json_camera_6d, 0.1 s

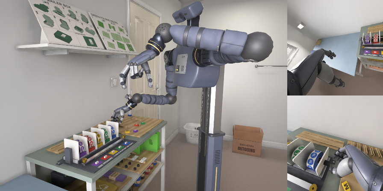R -188 188 1318, -22 93 -30, -89 -7 45, 30, tips 15 25 124, 21 70 126, 4 70 126, -13 70 122, -28 71 109. L -24 -41 741, 0 99 16, 96 -5 29, 90, tips 15 6 124, 24 -99 125, 7 -99 125, -10 -40 66, -21 -39 60. Base. Camera 492, 0 -99 -16
{"right": {"position": [-0.188, 0.188, 1.318], "rotation": [-0.393, -0.366, -0.843, -0.893, -0.066, 0.445], "gripper": 0.030, "thumb": [0.015, 0.025, 0.124], "index": [0.021, 0.070, 0.126], "middle": [0.004, 0.070, 0.126], "ring": [-0.013, 0.070, 0.122], "little": [-0.028, 0.071, 0.109]}, "left": {"position": [-0.024, -0.041, 0.741], "rotation": [-0.292, -0.152, 0.944, 0.956, -0.051, 0.288], "gripper": 0.090, "thumb": [0.015, 0.006, 0.124], "index": [0.024, -0.099, 0.125], "middle": [0.007, -0.099, 0.125], "ring": [-0.010, -0.040, 0.066], "little": [-0.021, -0.039, 0.060]}, "base": [0.000, 0.000, 0.000]}

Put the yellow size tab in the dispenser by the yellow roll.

{"right": {"position": [-0.185, 0.178, 1.323], "rotation": [-0.393, -0.365, -0.844, -0.893, -0.065, 0.445], "gripper": 0.030, "thumb": [0.015, 0.024, 0.124], "index": [0.021, 0.069, 0.126], "middle": [0.004, 0.069, 0.126], "ring": [-0.013, 0.070, 0.122], "little": [-0.028, 0.071, 0.109]}, "left": {"position": [-0.024, -0.041, 0.741], "rotation": [-0.292, -0.151, 0.944, 0.956, -0.050, 0.288], "gripper": 0.090, "thumb": [0.015, 0.006, 0.124], "index": [0.024, -0.099, 0.125], "middle": [0.007, -0.099, 0.125], "ring": [-0.010, -0.041, 0.065], "little": [-0.021, -0.039, 0.059]}, "base": [0.000, 0.000, 0.000]}
